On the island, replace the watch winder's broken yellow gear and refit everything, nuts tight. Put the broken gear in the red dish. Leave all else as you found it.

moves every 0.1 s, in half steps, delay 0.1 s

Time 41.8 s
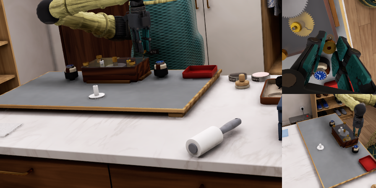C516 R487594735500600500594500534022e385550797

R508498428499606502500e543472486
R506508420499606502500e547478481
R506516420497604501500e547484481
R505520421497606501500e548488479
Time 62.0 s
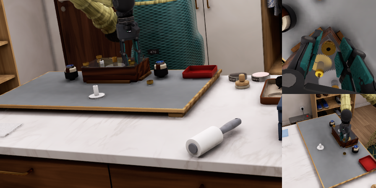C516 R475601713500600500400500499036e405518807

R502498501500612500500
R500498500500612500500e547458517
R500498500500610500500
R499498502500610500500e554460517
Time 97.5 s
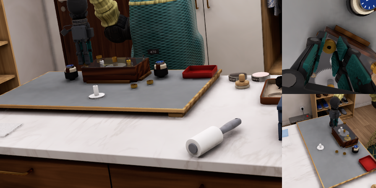C516 R426600735499600500504500600023e408489841

R499502497501382498500e401548501
R499502497500382500500
R499504497500380500500e413556497
R499504497500380500500
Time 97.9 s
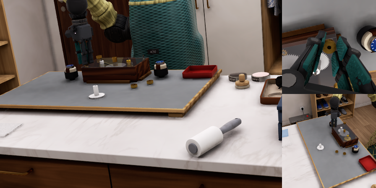C516 R426600735499600500424499565023e389499841

R499504497501384498500e428556492
R501504496500386500500
R501504496500386500500e441556491
R501504496500386500500
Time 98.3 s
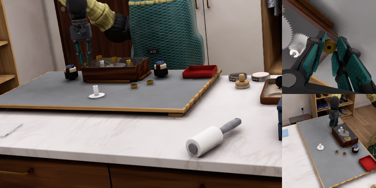C516 R426600735499600500401499484022e376510839

R501504496501388498500e453554490
R501504496500390500500
R502504497498390499500e461548490
R502504497498390499500
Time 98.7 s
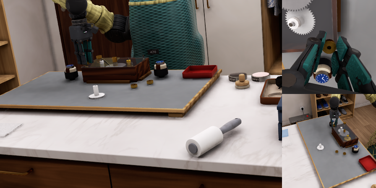C516 R426599735499600500445500416022e367520837

R502504497500392500500e468546490
R502504497500392500500
R502504497501390498500e472544491
R502504497501392498500
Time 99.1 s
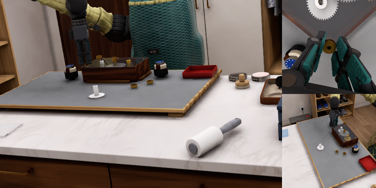C516 R426599735499600500524500403022e362529835

R502504497501392498500e478542490
R502504497500394500500
R501504498500396500500e481538492
R501504498500396500500
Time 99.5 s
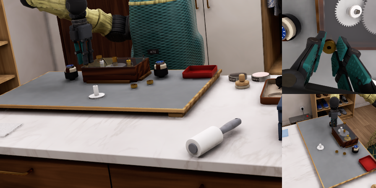C516 R426599735500600500586500449022e358537833

R501504498500396500500
R501506498500396500500e487534491
R502504497500396500500
R501504498500406500500e490530491
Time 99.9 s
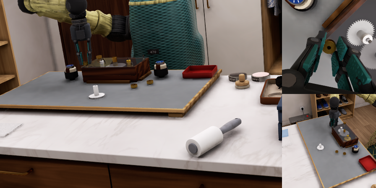C516 R426599735500600500597500525022e355543832

R501504498500444500500
R501506498500480500500
hold
hold
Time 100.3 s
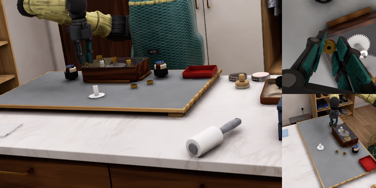C516 R426599735500600500588500548022e354545831

R501506498500500500514
hold
hold
hold
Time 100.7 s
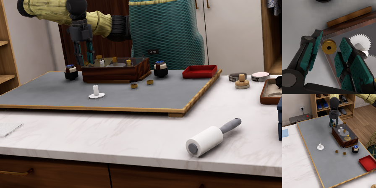C516 R426600735500600500588500548037e355545831

R500496500500510500500
R500498500500546500500
R500500500500584500500e507478507
R502498501498600499500
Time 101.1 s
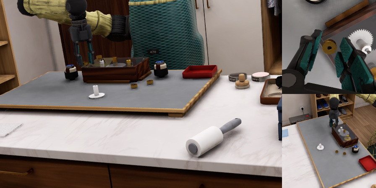C516 R426600735500600500599500516037e355543832

R502498501498602499500e509474508
R502498501500602500500
R501500498500602500500e516470506
R501498498500602500500
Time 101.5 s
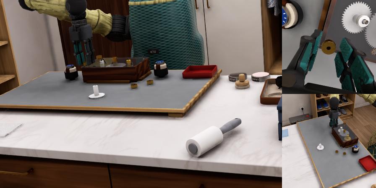C516 R426600735500600500581500441037e358536834

R500498500500604500500e514470507
R499498502500606500500
R500500500500606500500e519466508
R502500501500606500500
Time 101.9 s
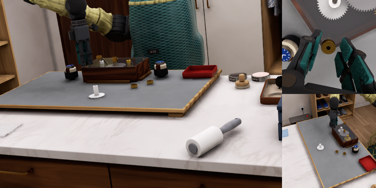C516 R426600735500600500514500401037e362529835

R503498499500606500500e523464508
R502498501500606500500
R500500500500606500500e528460509
R500498500500606500500
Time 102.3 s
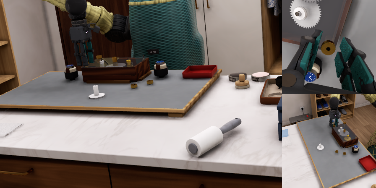C516 R426600735500600500437500422037e368520837

R500498500499608502500e535456509
R502498501499608502500
R502498501500610500500e543454507
R500498500498612499500
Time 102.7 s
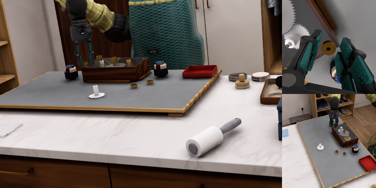C516 R426600735500600500400500494037e376510839

R501498498498612499500e553452507
R502498501500614500500
R500498500500616500500e567450504
R503498499500616500500
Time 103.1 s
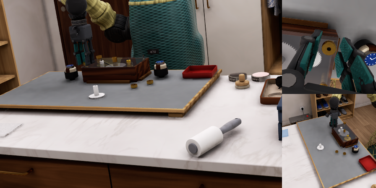C516 R426600735500600500432500573037e390499841

R500498500500616500500e578454502
R500498500500616500500
R502498501498616499500e589460500
R502498501497616501500e593464498
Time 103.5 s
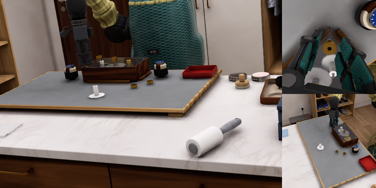C516 R426600735501600500514500599037e408489841

R500500500499618502500
R500498500500616500500e602474489
R503498499500600500476
R500498500500556500500
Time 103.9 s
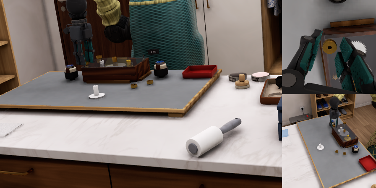C516 R426600735500600500584500554035e430483839

R500500500
hold
R500500500500484500500
R500502500500440500500e439510507
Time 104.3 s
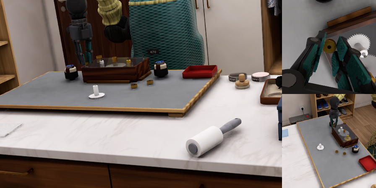C516 R426600735500600500586500551023e431483839

R500502500500400500500
R498502499500384500500e392528509
R498502499500380500500
R498502499501380498500e393540505
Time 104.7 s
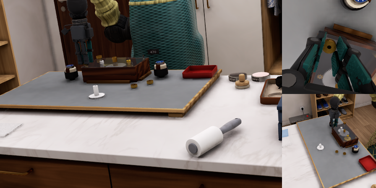C516 R426600735499600500521500598023e411488841

R498502499501382498500
R499504497500380500500e405550498
R499504497500380500500
R499504497501382498500e417556495
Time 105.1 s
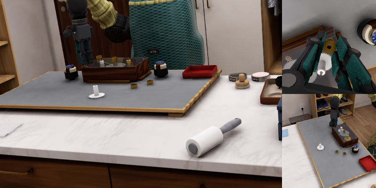C516 R426600735500600500437500578023e392498841

R499504497500382500500
R499504497500384500500e432558493
R501504496500386500500
R501504496500386500500e445556489
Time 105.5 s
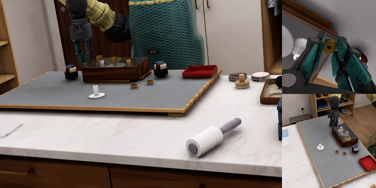C516 R426599735500600500400500502023e377509840

R501504496500386500500
R501504496501388498500e456552490
R501504496500390500500
R502504497498390499500e463548490
